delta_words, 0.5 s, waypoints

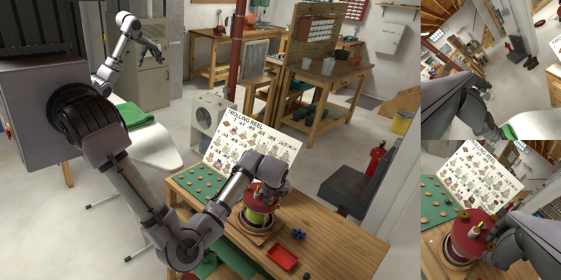R 246 647 710, 0 100 -2, 49 1 87, 19, tips 16 31 124, 22 64 124, 5 66 125, -11 41 60, -27 38 55. L -272 390 1379, 0 100 0, -73 0 -68, 96, tips 15 12 123, 26 -105 124, 5 -106 125, -16 -106 122, -40 -102 103. Base. Camera 805, 4 51 86, 100 -7 0

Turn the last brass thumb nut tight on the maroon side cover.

R up 1 near 1 tipaway 1 ccw 29 close 19t501517495i499493498m500491497r500500502l500500502 L right 0 tipaway 0t500500500 B500500500
